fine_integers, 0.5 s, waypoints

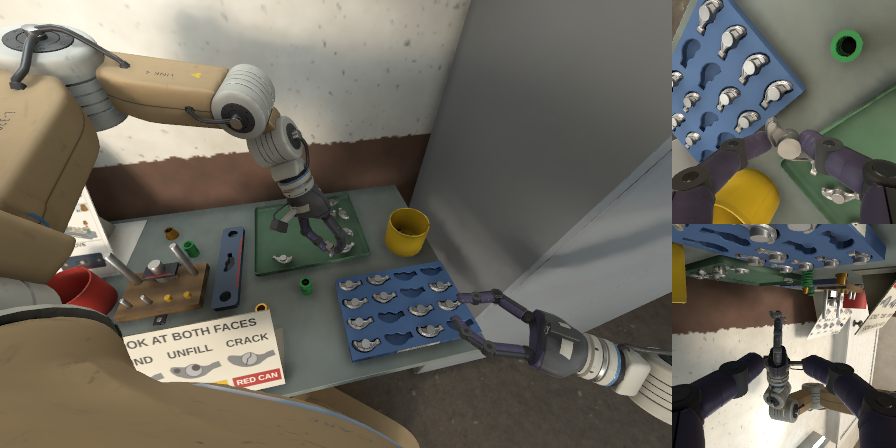R 340 -92 948, 8 98 -17, -100 9 0, 28, tips 0 -23 146, 0 22 147. L 375 175 938, -2 -40 -92, 9 91 -40, 18, tips 0 18 146, 0 -16 146. Base. Head 25 47. Camera 95 33 1347, 62 29 -73, 42 -91 0
34015,-9159,94766,-12676,13803,10631,2786,0,-2277,14633,0,2169,14716,37456,17549,93831,1483,30699,-6360,1788,0,1827,14561,0,-1621,14614,0,0,0,4308,8196

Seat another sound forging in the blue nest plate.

34029,-9155,94777,-12672,13804,10630,2738,0,-2248,14592,0,2132,14714,35137,10040,97453,10701,25070,-9696,294,0,801,14193,0,-116,14046,6,-9,-3,4282,8193
